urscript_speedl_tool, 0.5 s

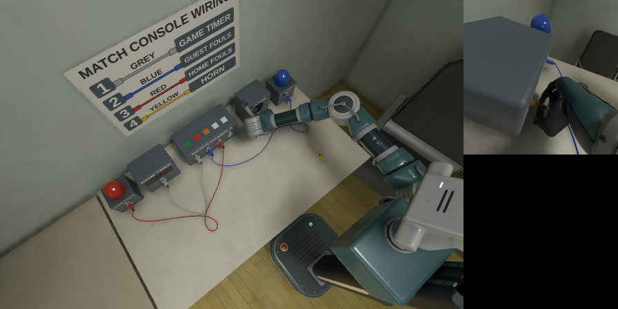R 96 1006 591, -19 93 31, 83 -2 56, 2, tips 17 34 106, 18 58 109, 6 45 63, -10 43 56, -22 42 51. Base. Camera 1042, -4 92 38, 100 4 0

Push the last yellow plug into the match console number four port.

speedl(in_tool([-0.018, 0.013, -0.084, -0.10, 0.01, 0.26]), a=5)
rq_move(224)
set_thumb([0.000, -0.011, -0.001])
set_index([-0.002, 0.017, -0.002])
set_middle([0.000, -0.005, 0.015])
set_ring([0.000, -0.003, 0.012])
set_little([0.000, -0.003, 0.008])
set_base([0.000, 0.000, -0.002])
